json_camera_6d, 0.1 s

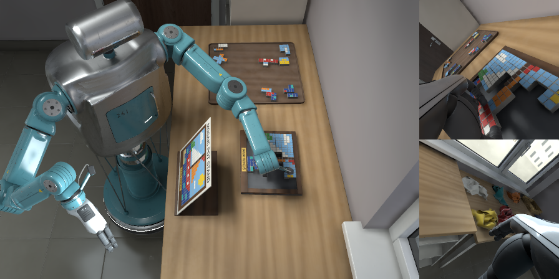R -315 271 1124, 2 58 82, 65 62 -45, 96, tips 15 -12 123, 21 106 124, 4 106 125. L 211 101 1473, 2 57 82, -5 82 -57, 26, tips 16 -18 107, 16 -74 108, 6 -45 63. Base. Camera 1299, -2 -58 -82
{"right": {"position": [-0.315, 0.271, 1.124], "rotation": [0.761, -0.536, 0.366, 0.649, 0.615, -0.448], "gripper": 0.096, "thumb": [0.015, -0.012, 0.123], "index": [0.021, 0.106, 0.124], "middle": [0.004, 0.106, 0.125]}, "left": {"position": [0.211, 0.101, 1.473], "rotation": [0.999, 0.027, -0.043, -0.047, 0.820, -0.570], "gripper": 0.026, "thumb": [0.016, -0.018, 0.107], "index": [0.016, -0.074, 0.108], "middle": [0.006, -0.045, 0.063]}, "base": [0.000, 0.000, 0.000]}

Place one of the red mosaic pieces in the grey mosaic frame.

{"right": {"position": [-0.316, 0.271, 1.124], "rotation": [0.761, -0.536, 0.365, 0.648, 0.616, -0.448], "gripper": 0.096, "thumb": [0.015, -0.012, 0.123], "index": [0.021, 0.106, 0.124], "middle": [0.004, 0.106, 0.125]}, "left": {"position": [0.210, 0.104, 1.475], "rotation": [0.999, 0.020, -0.038, -0.038, 0.823, -0.567], "gripper": 0.011, "thumb": [0.017, -0.029, 0.104], "index": [0.018, -0.062, 0.104], "middle": [0.006, -0.045, 0.063]}, "base": [0.000, 0.000, 0.000]}
